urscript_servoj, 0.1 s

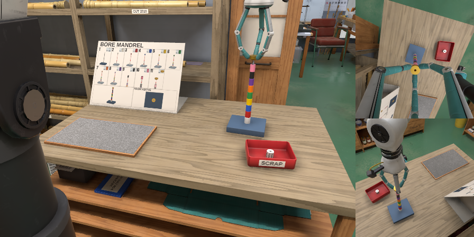R joints 70 47 -71 78 75 -91 -126, 652 -384 1027, 0 -1 -100, -91 42 0, 23, tips 0 -17 199, 17 9 199, -15 9 199. Torso joints 526. Camera -212 -249 1210, 89 12 -43, 13 -99 -2
servoj([1.2146, 0.8215, -1.2455, 1.3678, 1.3131, -1.5827, -2.1982])
rq_move(221)
set_thumb([0.000, -0.017, 0.199])
set_index([0.017, 0.009, 0.199])
set_middle([-0.015, 0.009, 0.199])
set_torso([0.526])

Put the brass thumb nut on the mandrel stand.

servoj([1.2051, 0.8174, -1.2480, 1.3612, 1.3074, -1.5707, -2.2002])
rq_move(243)
set_thumb([0.000, -0.008, 0.197])
set_index([0.001, 0.001, 0.194])
set_middle([-0.001, 0.002, 0.194])
